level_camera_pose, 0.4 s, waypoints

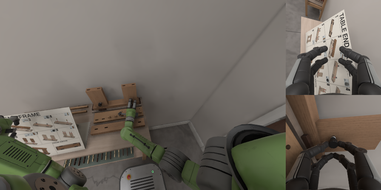R -78 613 468, 7 1 100, 5 -100 1, 19, tips 18 -17 146, 18 18 146, -18 4 146, -18 -6 146. L -601 422 165, -61 71 35, -2 -46 89, 29, tips 18 23 147, 18 -23 147, -18 -23 147, -18 22 146. Base. Camera 1553, 0 75 66, 100 0 0
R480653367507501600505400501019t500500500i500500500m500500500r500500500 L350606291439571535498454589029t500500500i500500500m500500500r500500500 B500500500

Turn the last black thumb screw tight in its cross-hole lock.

R480655367505509599537407506004t500529484i500461476m500462471r500537473 L350606291439571535497454589030i500500501m500501499
